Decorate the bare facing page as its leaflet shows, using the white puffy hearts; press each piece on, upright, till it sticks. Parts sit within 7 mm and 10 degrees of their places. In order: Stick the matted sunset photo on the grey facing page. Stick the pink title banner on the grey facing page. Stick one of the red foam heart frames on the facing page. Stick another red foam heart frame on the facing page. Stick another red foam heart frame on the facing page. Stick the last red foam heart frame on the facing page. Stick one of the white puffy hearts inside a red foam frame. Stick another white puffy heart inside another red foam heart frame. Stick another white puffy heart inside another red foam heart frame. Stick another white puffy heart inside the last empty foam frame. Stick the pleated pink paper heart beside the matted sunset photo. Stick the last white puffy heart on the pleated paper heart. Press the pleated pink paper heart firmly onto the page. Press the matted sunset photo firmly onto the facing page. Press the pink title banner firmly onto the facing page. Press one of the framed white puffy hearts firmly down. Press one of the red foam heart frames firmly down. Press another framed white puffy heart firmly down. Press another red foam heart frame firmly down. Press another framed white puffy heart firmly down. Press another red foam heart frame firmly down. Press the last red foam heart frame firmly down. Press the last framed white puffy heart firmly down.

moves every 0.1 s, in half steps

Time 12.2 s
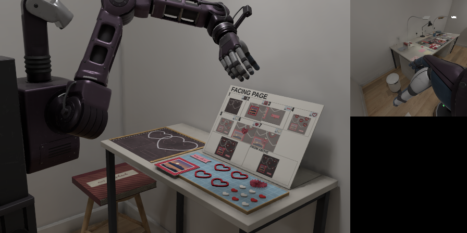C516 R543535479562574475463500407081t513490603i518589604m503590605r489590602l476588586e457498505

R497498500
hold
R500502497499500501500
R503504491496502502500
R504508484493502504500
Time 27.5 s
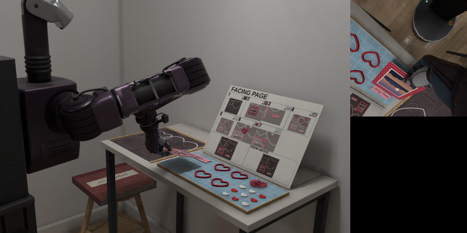C516 R491619560567550554461586469000t513537604i513548605m505538553r491535547l482535543e506544504

R470468505r500501499
R461478507e479476522
R469486506e484486520
Re492492509
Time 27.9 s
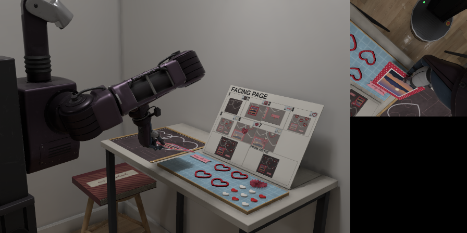C516 R485615562568550554461586469000t513537604i513548605m505538553r491536547l482535543e502539507

hold
R499500499
hold
B501502500
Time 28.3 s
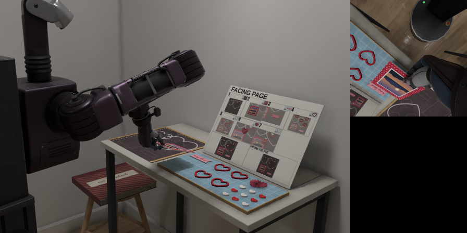C516 R485615561567550554461586469000t513537604i513548605m505538553r491536547l482535543e502539507

B506509498
B514519495
B523530491
B529539489
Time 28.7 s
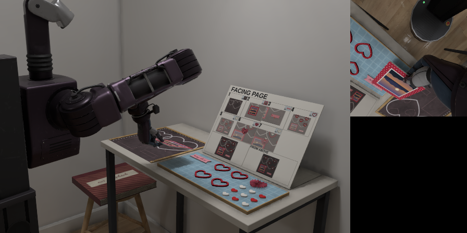C516 R484614569568550553460587470000t513537604i513548605m505538553r491536547l482535543e500539515

B533545488
B535548488
Rt503514494i502488496 B535547488
B532543488
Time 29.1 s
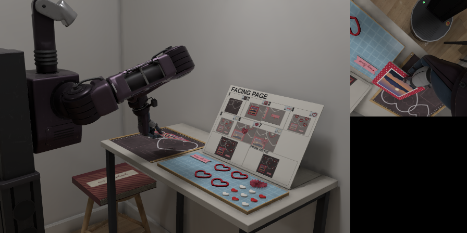C516 R482615594570550550459586471000t513537604i513548605m505538553r491536547l482535543e497539536

B527537490
B521529492
B513518495
hold
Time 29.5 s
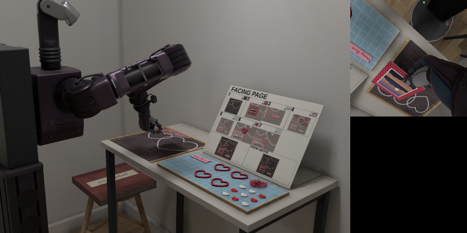C516 R482615606572550548458586472000t513537604i513548605m505538553r491536547l482535543e495539549

hold
hold
hold
hold
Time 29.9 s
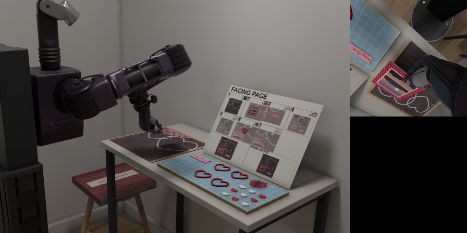C516 R482615605571550549458586472000t513537604i513548605m505538553r491536547l482535543e495539549

hold
hold
R494498500
R482500508
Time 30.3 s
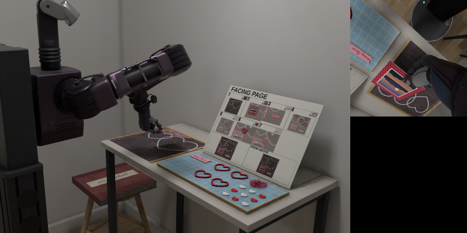C516 R482615605571550549458586472000t513537604i513548605m505538553r491536547l482535543e495539549

R468500516500498500500
R453502527
R443506531500498500500
R433510539500496500500
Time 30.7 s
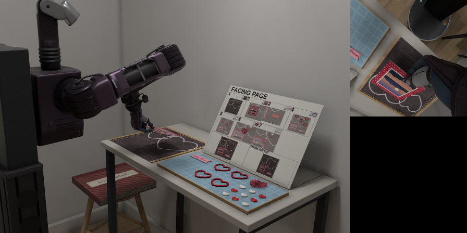C516 R473615610571550549459586471000t513537604i513548605m505538553r491536547l482535543e491540557

R426514546
R425516550501496499500
R425520553501496499500
R429522554500494500500e453542558
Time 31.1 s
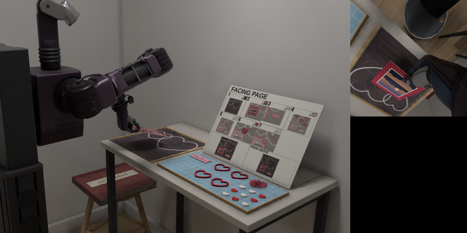C516 R458619620570550551460587470000t513537604i513548605m505538553r491536547l482535543e480544572

R435526551500494500500e462562549
R447532541e474572536
R460534534e477566528
R474532522e483556517
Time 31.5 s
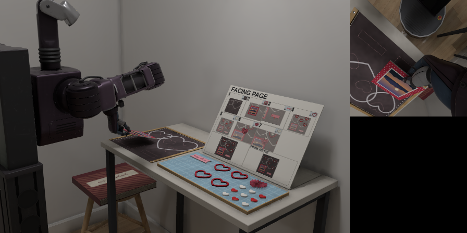C516 R447625629569550553460587469000t513537604i513548605m505538553r491536547l482535543e474558580

R483528512500498500500e496552507
R493522504e500538500
R497518500500498503500e504522498
R497518497499498504500e501514499
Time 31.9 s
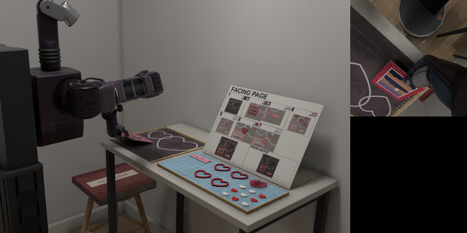C516 R445631631567551553460586468000t513537604i513548605m505538553r491536547l482535543e473566581

R496516496497500503500e501514499
R496516496497500503500e503516497
R493518496496500504500e504522496
R496512499496500504500e506522494
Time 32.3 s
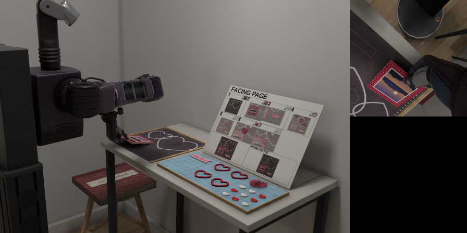C516 R444634630566554552458584467000t513537604i513548605m505538553r491536547l482535543e473569581

R497508497497500503500
R499504499499500501500
hold
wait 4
R500500497
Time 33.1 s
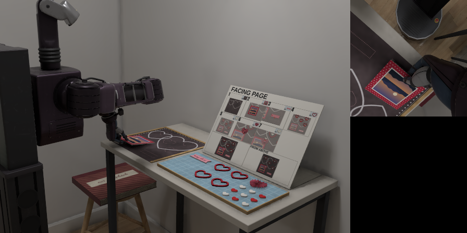C516 R444635630565556551456583465000t513538604i513548605m505538553r491536547l482535543e474571580

hold
hold
hold
R500496500493500510500t501507497i501493498
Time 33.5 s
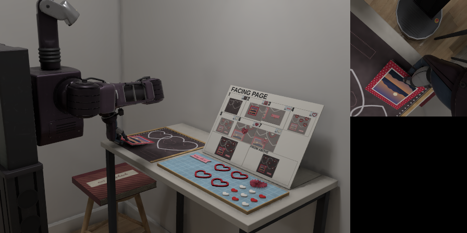C516 R444635630565556551456583465000t513538604i513548605m505538553r491536547l482535543e474571580

R501494501485500519500t501500500i500499500
R503496503481500523500t500498500i500502500
R504498504481500523500t500496500i499504500
R506498506484500523500t500486500i500510499m500500502r500500501l500500501
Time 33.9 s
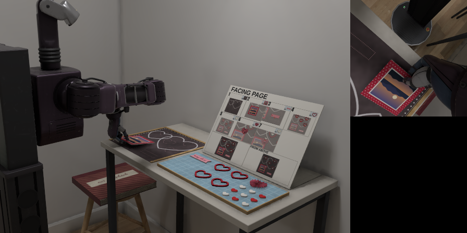C516 R445635630557568545446573457000t513536604i513551606m505538553r491536547l482535543e476572578

R506496506484500523500t500471500i500523499m500499505r500498505l500499504
R504498504482500522500t500475500i501525498m500499504r500499504
R504498504482500522500t500485500i501521498m500499506
R504502504481500523500i500519498m500500505r500500502l501498503e494496506
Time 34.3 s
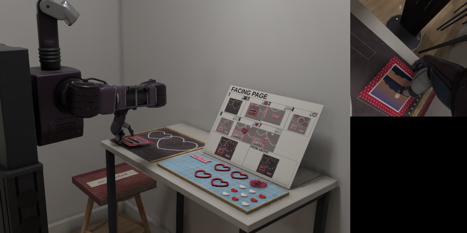C516 R446635631545582536436557449027t513511604i514565604m505537557r492534551l482534546e477574577

R506504506481500523500i499517498l501499503
R506504506482500522500i499516498m500500503e490494507
R504506504482500522500i499513499r500500502e486490512
R504508504484500520500i499510500l500500501e481480517
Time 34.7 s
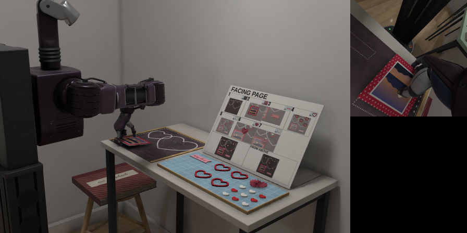C516 R447635632530592524427538443035t513509604i513577603m505537562r492534553l482533549e475572579

R502508504484500520500i499506500l500500501e475482520
R497504500i499504500r500500502e485488513
R493502496497500503500i499500501e496494504
R493502493i500497501e501498501
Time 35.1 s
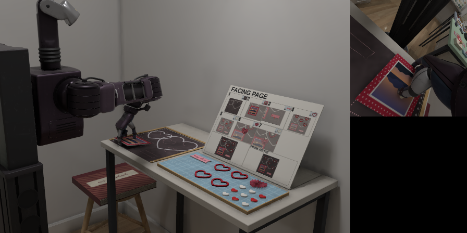C516 R446636632519597515424524440037t513509604i512580604m505537563r492534555l482533550e472569581

R491502492i500496501e504504498
R491502492i500496501e506506497
R493502493i500496501e504508498
R496502496
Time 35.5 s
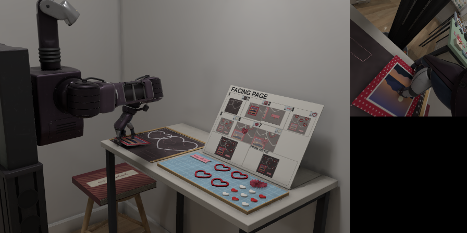C516 R445636631519597515424524440033t513510604i512574606m505537563r492534555l482533550e473570581

R497502497i501498500
hold
Ri501499500
Ri501499500
R500500500t500486500i501514499
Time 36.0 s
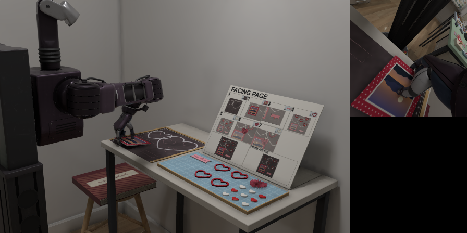C516 R445636630519597515424524440032t513509604i513572606m505537563r492534555l482533550e473570580

R503498503t500480499i502521497
R506498506i502523495
R506500506i502516494e493492507
R507498507i500503499e493492507
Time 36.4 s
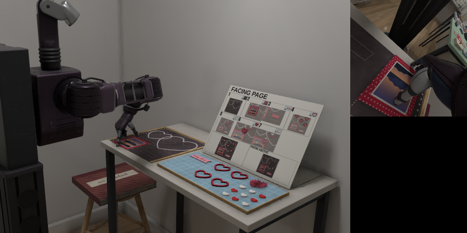C516 R446636631519597515424524440062t513490603i515593602m505537563r492534555l482533550e473570581

R507498507i499497501e494490503
R506498506e493494507
R506498506i499496501e494492503
R506498506
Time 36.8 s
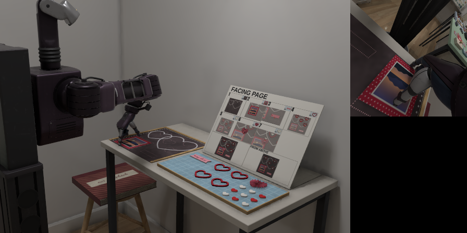C516 R448635633519597515424524440061t513490603i513589603m505537563r492534555l482533550e471568582

R506498506
R506498506
R507498507e493494504
R507498507e492492506
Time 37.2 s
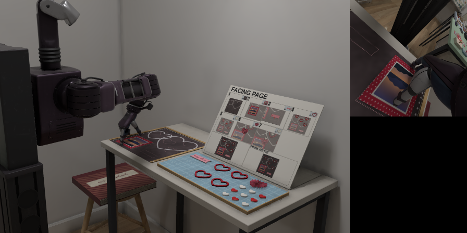C516 R450635634519597515424524440061t513490603i513589603m505537563r492534555l482533550e470568583

R507498507e492494506
R504498504e493492504
hold
hold
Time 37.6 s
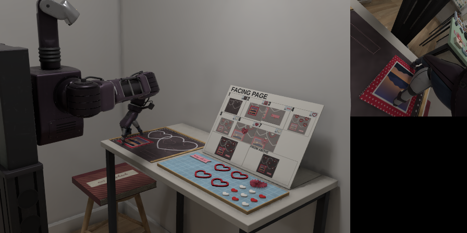C516 R451635635519597515424524440061t513490603i513589603m505537563r492534555l482533550e469567583

R497500497
R496500496
R493500496
R493500496
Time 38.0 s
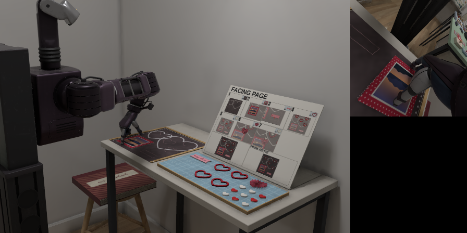C516 R450635635519597515424524440061t513490603i513589603m505537563r492534555l482533550e469566583

R493498496e506508497
R494498494
hold
hold
